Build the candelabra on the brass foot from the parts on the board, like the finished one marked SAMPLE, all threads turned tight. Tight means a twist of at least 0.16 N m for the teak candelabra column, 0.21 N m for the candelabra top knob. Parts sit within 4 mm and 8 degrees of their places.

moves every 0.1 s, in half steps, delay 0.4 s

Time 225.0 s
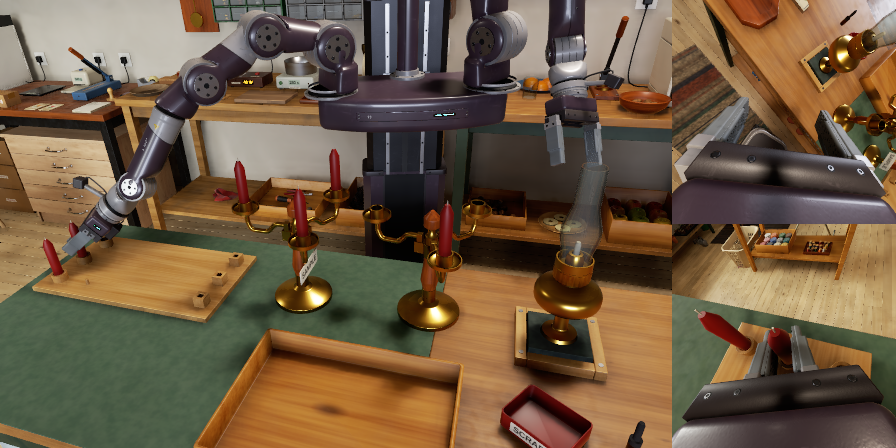C530 R335650487421560489486500599023e423564511 L613605474503583444411477461094e599492521

hold
hold
R503498501
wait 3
R503480501
R504456499
R517438493500498500500
R535430486500494500500
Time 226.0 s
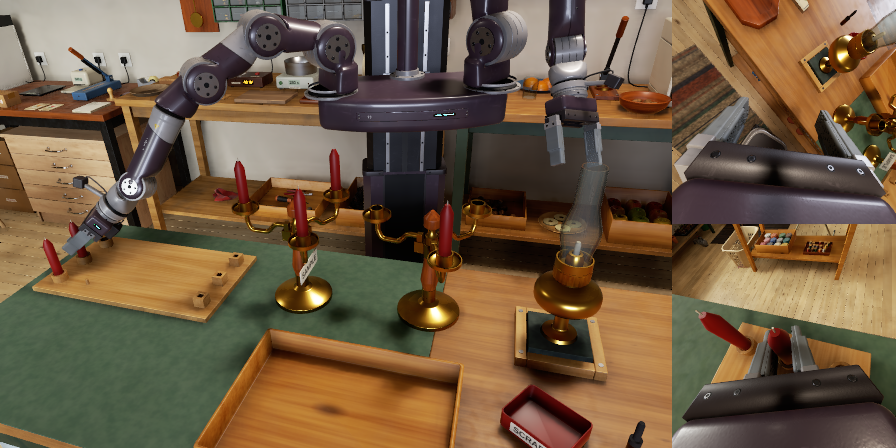C530 R335650487421560489486500599023e423564512 L613605474503583444411477461094e599492521

R557424475500490500500
R575424466500486500500
R585426459500484500500
R587430459497484499500
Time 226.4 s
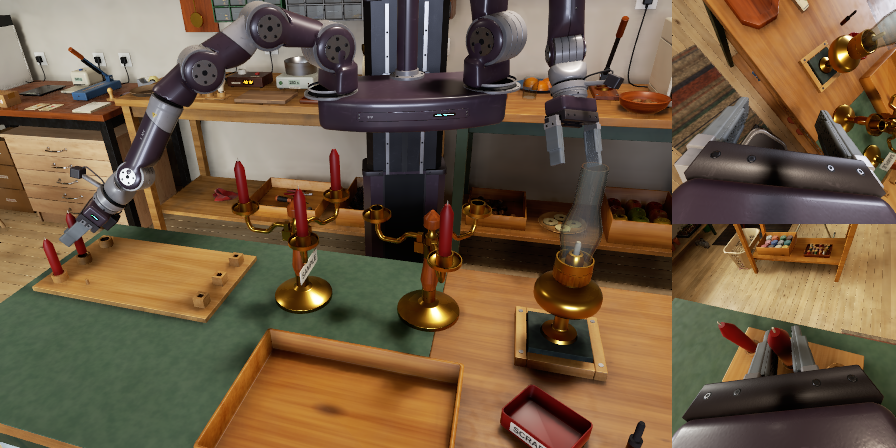C530 R336644486421560489486500599023e424555511 L613605474503583444411477461094e599492520

R588430456497484499500
R588434456500484500500
R588438456500484500500
R586440457499486498500
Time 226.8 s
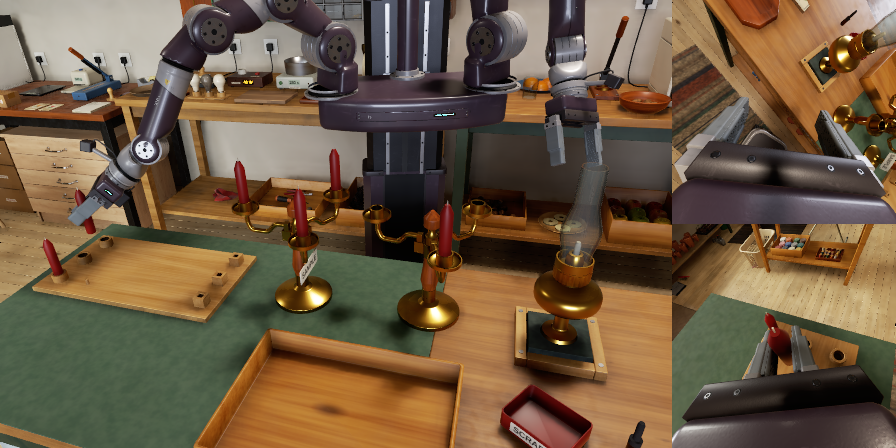C530 R349627480422560482477500597023e432536510 L613605474503583444411477461094e599492521

R578448462499488498500
R571456467499488498500
R578454462500486500500
R589450458500484500500
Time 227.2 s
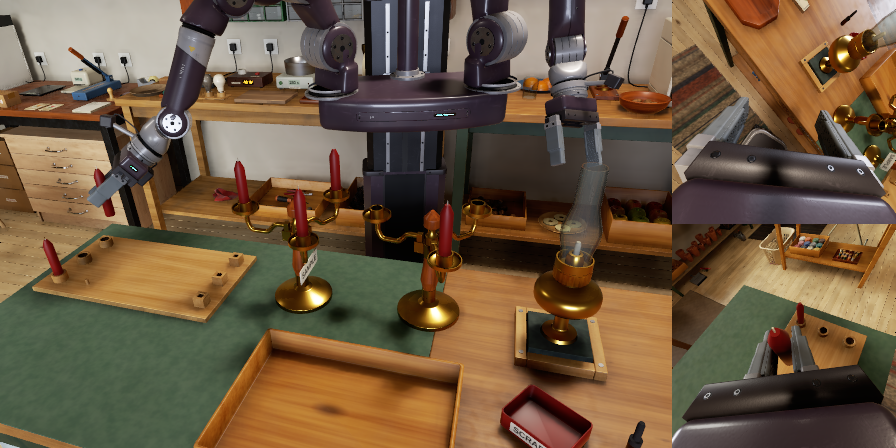C530 R370611469425559471465501594023e445520509 L613605474503583444411477461094e599492521

R599448456497484499500
R604450458497484499500
R606456459499482498500
R605462460499482498500
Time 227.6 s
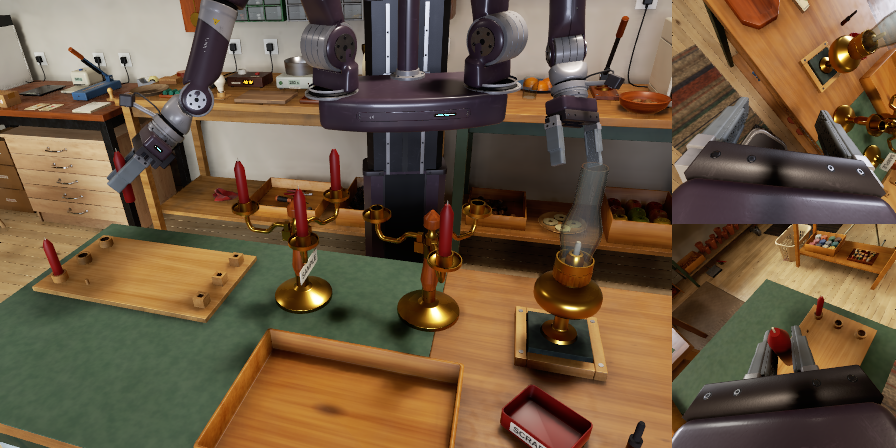C530 R386599461428560464456502590023e457509509 L613605474503583444411477461094e599492521

R598470465499484498500
R588478471499486498500
R586482474499486498500
R591484474499484498500
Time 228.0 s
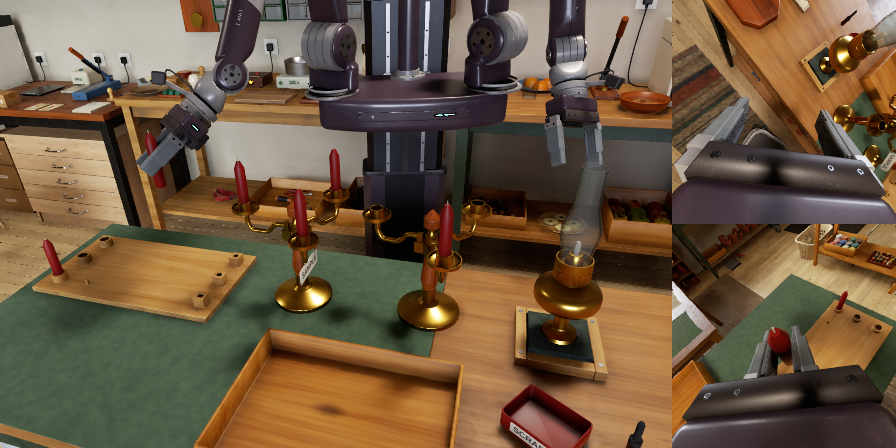C530 R408588452433559455446503584023e470499512 L613605474503583444411477461094e599492521

R604490473500482500500
R615494475498482501500
R621500479497480499500
R621508484499480498500
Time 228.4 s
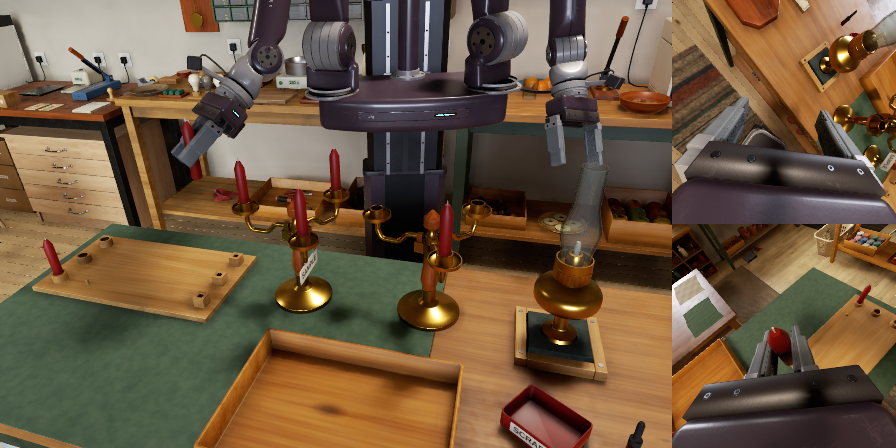C530 R426583446438559449439503579023e479493514 L613605474503583444411477461094e599492521

R610514488499482498500
R598518493499484498500
R592520498499486498500
R590522498499486498500
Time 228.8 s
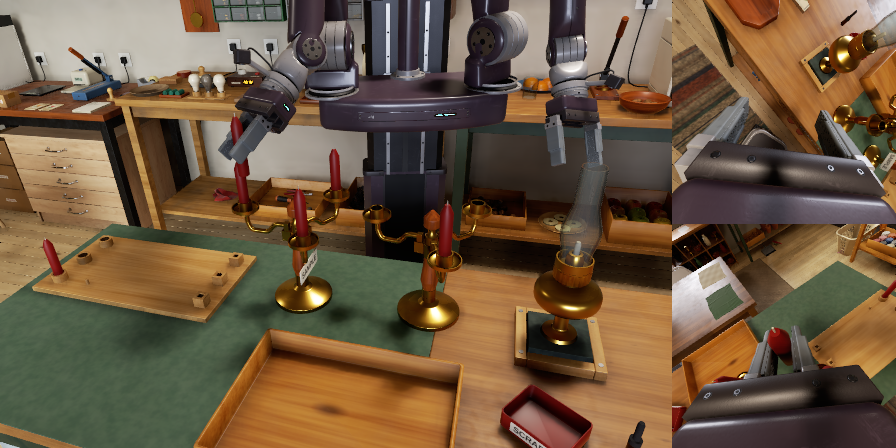C530 R452581440445558440428504569023e488491515 L613605474503583444411477461094e599492521

R601524498499484498500
R613528498499482498500e550504475 Le497496503
R620530499499480498500e555510480
R621528496499480498500e526508496 Le503494497
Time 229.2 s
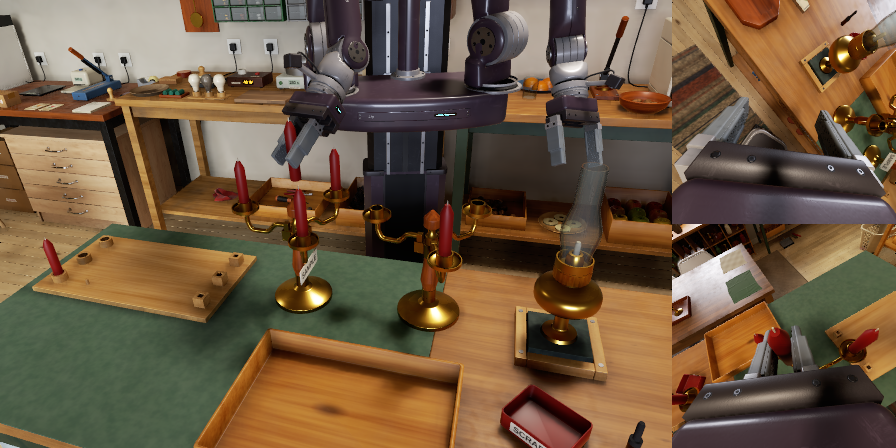C530 R474583439453558434421504561023e495492514 L613605474503583444411477461094e599492521

R618526498499480498500e553520494 Le503494497
R608524500499482498500
R586520500499486498500
R560514499499490498500
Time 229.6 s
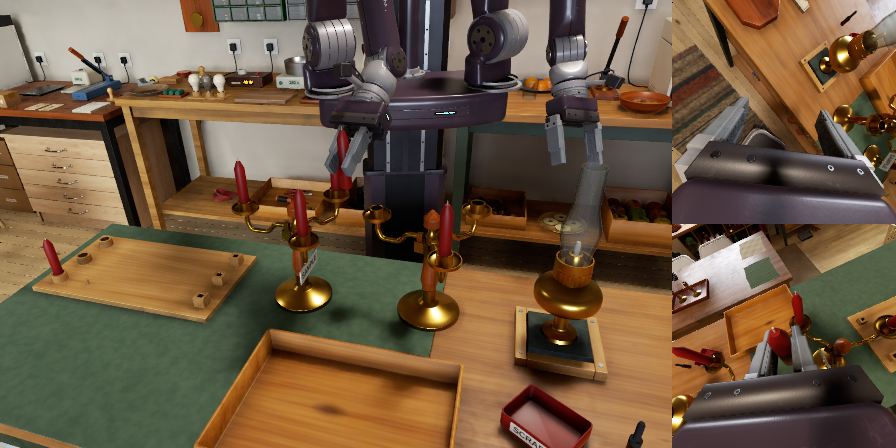C530 R497588438461558428414505551023e506495509 L613605474503583444411477461094e599492521

R530508501500494500500
hold
R499502503
hold
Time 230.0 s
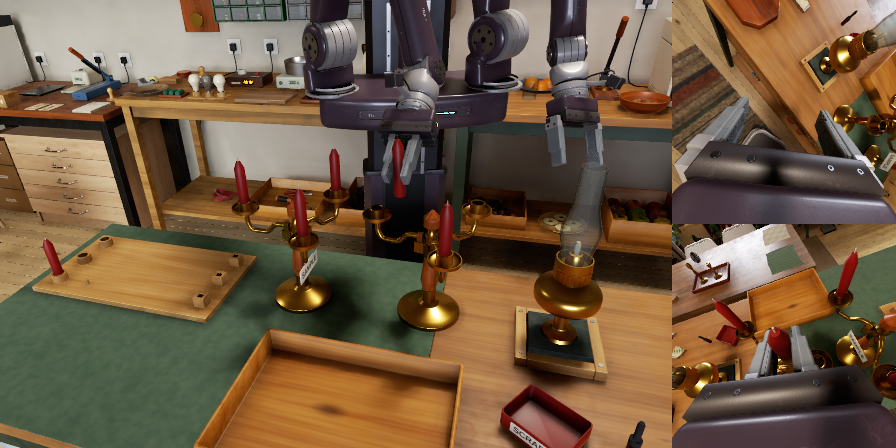C530 R520593437470558424409506540023e517500508 L613605474503583444411477461094e600492520

hold
hold
R498502501
R496502500
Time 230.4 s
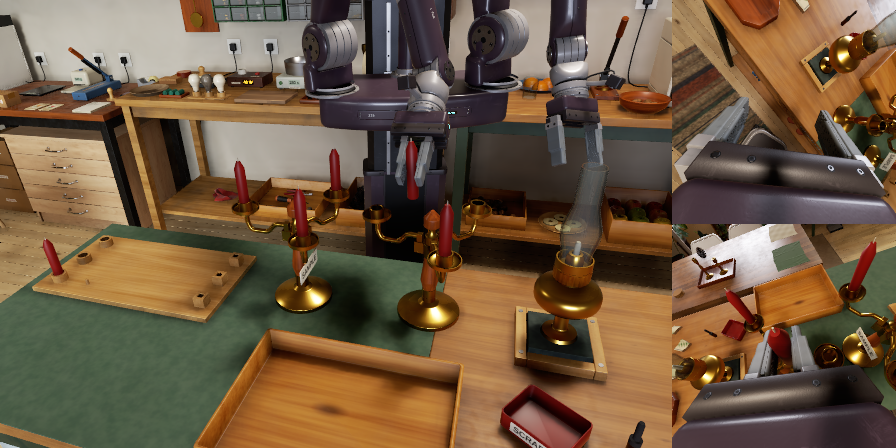C530 R524594437472558423408505538023e519501508 L613605474503583444411477461094e600492520

hold
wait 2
R481500507e480500515 Le489500511
R465500514e471496518
R461498516497500499500e474492515
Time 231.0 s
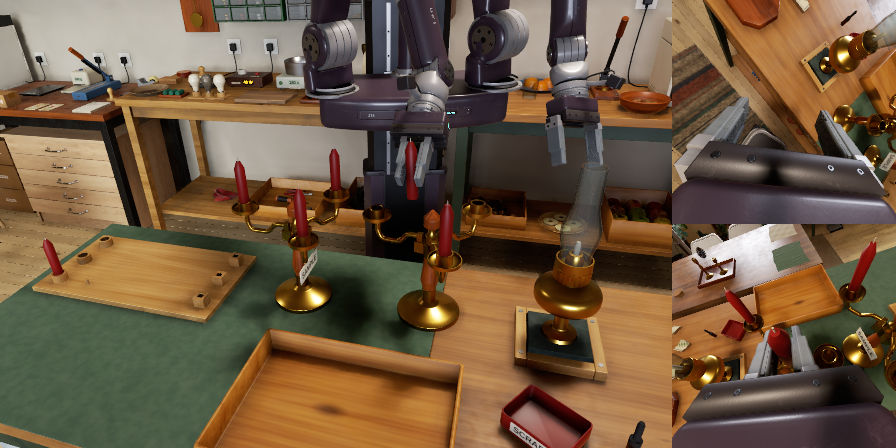C530 R524594437472558423407505538023e519501507 L613605474503583444411477461094e600492520

R465498514e480490510
R468502511e481492507
R470502510e481492507
R468504511e483492507
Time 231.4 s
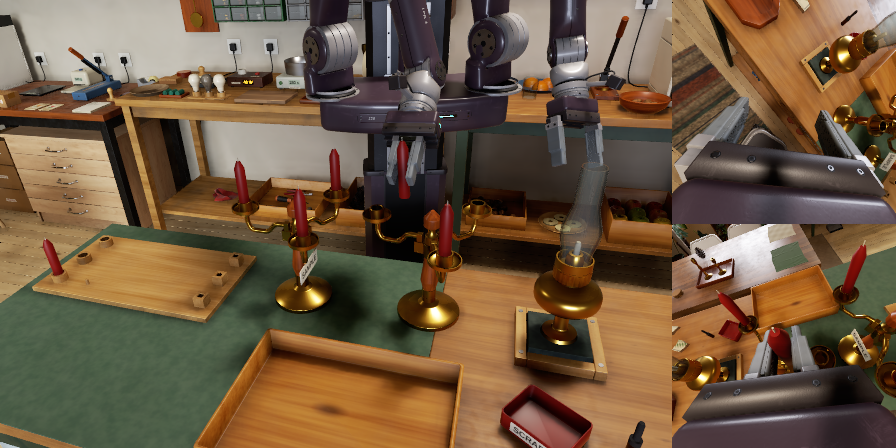C530 R519594439473558423407506537023e516501510 L613605474503583444411477461094e599492521

R467506513
R472508511
R480512508
R489524504
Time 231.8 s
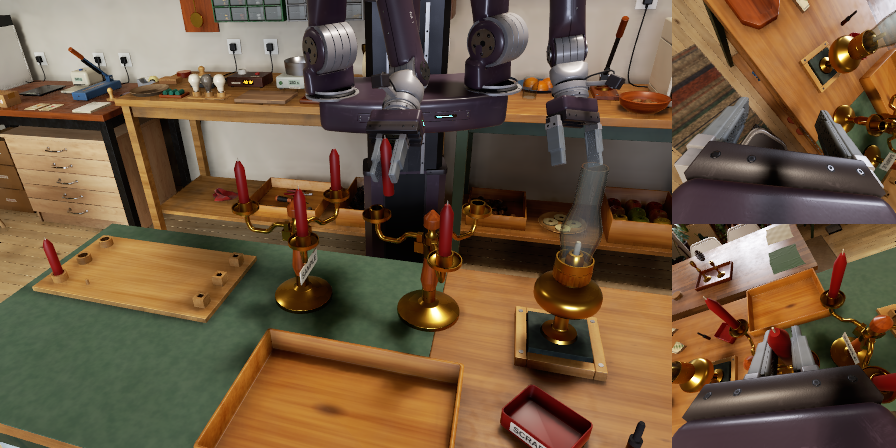C530 R513593441473557423407506537023e512499511 L613605474503583444411477461094e598492521

R496532501
R500522500
hold
hold
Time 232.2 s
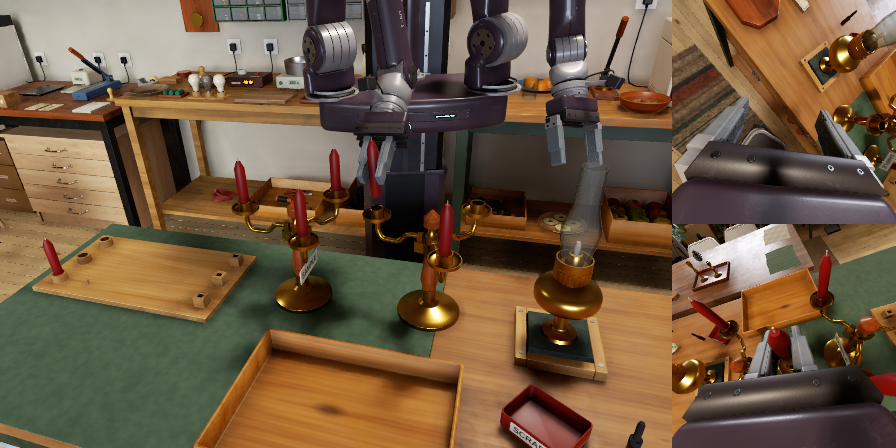C530 R508595443473557423407506537023e509499512 L613605474503583444411477461094e599492521

hold
R498504501
R498508501
R498512501
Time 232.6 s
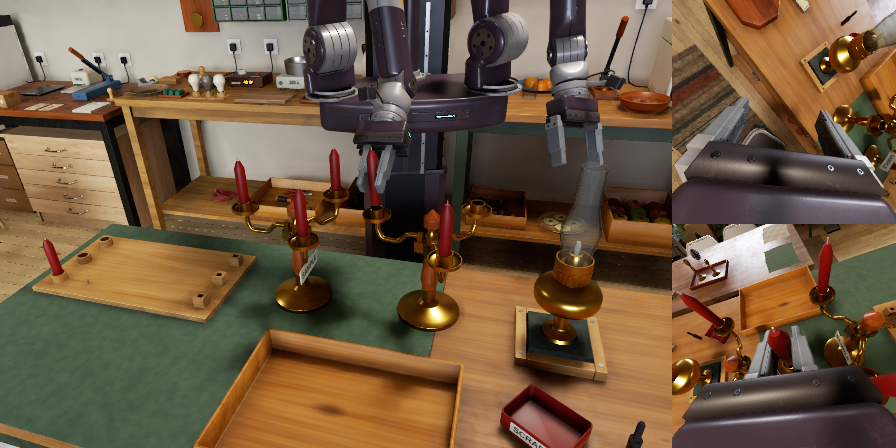C530 R507599443473557423407506537023e510502509 L613605474503583444411477461094e598492521

R498510501
R500508500
R501510502
R499512503
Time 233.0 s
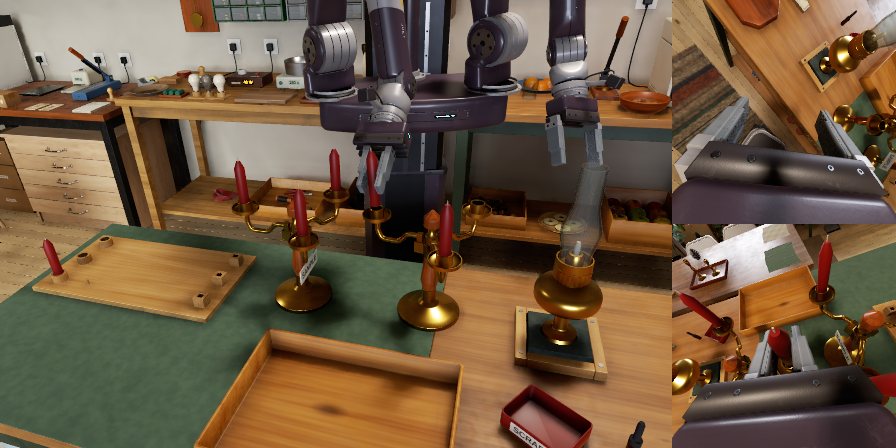C530 R507600443473557423407506537023e511503509 L613605474503583444411477461094e598492521

R498512501
R498512501
R498514501
R498514501
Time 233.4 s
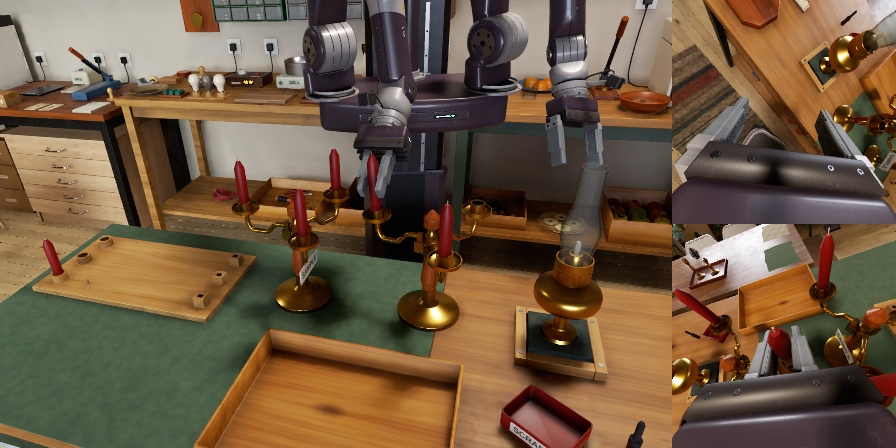C530 R508602443473557423407506537023e511504508 L613605474503583444411477461094e598492521

R499514498
R499514498
R498514501
R498512501
